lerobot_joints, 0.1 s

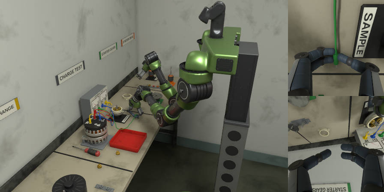R joints 13 23 126 -38 -106 -109, 582 -391 257, 56 -5 -83, 11 99 1, 21, tips 0 -19 129, 12 19 131, -12 18 130. L joints -47 35 64 -27 -69 -135, 559 -217 9, 0 0 -100, 100 -9 0, 5, tips 0 12 128, 12 -10 130, -12 -11 131. Torso joints 619. Base. Camera -63 1236 964, 32 -84 -44, -94 -35 -2
{"right_j1.pos": 12.7, "right_j2.pos": 22.8, "right_j3.pos": 126.1, "right_j4.pos": -37.6, "right_j5.pos": -106.4, "right_j6.pos": -108.7, "right_grip.pos": 17, "right_thumb_x.pos": 0.0, "right_thumb_y.pos": -19.4, "right_thumb_z.pos": 129.4, "right_index_x.pos": 11.5, "right_index_y.pos": 19.0, "right_index_z.pos": 130.9, "right_middle_x.pos": -11.5, "right_middle_y.pos": 18.3, "right_middle_z.pos": 130.4, "left_j1.pos": -46.7, "left_j2.pos": 35.2, "left_j3.pos": 63.9, "left_j4.pos": -27.3, "left_j5.pos": -69.2, "left_j6.pos": -135.4, "left_grip.pos": 4, "left_thumb_x.pos": 0.0, "left_thumb_y.pos": 11.7, "left_thumb_z.pos": 127.8, "left_index_x.pos": 11.5, "left_index_y.pos": -10.4, "left_index_z.pos": 130.4, "left_middle_x.pos": -11.5, "left_middle_y.pos": -10.9, "left_middle_z.pos": 130.6, "t1.pos": 618.8, "forward.pos": 0.0, "left.pos": 0.0, "turn_left.pos": 0.0}

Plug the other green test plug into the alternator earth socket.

{"right_j1.pos": 12.7, "right_j2.pos": 22.8, "right_j3.pos": 126.1, "right_j4.pos": -37.6, "right_j5.pos": -106.4, "right_j6.pos": -108.7, "right_grip.pos": 16, "right_thumb_x.pos": 0.0, "right_thumb_y.pos": -19.3, "right_thumb_z.pos": 129.5, "right_index_x.pos": 11.5, "right_index_y.pos": 19.6, "right_index_z.pos": 130.8, "right_middle_x.pos": -11.5, "right_middle_y.pos": 18.2, "right_middle_z.pos": 130.4, "left_j1.pos": -46.7, "left_j2.pos": 35.7, "left_j3.pos": 67.4, "left_j4.pos": -26.7, "left_j5.pos": -72.7, "left_j6.pos": -137.2, "left_grip.pos": 0, "left_thumb_x.pos": 0.0, "left_thumb_y.pos": 2.4, "left_thumb_z.pos": 122.9, "left_index_x.pos": 11.5, "left_index_y.pos": -2.5, "left_index_z.pos": 126.0, "left_middle_x.pos": -11.5, "left_middle_y.pos": -2.6, "left_middle_z.pos": 126.2, "t1.pos": 618.9, "forward.pos": 0.0, "left.pos": -0.1, "turn_left.pos": 0.0}
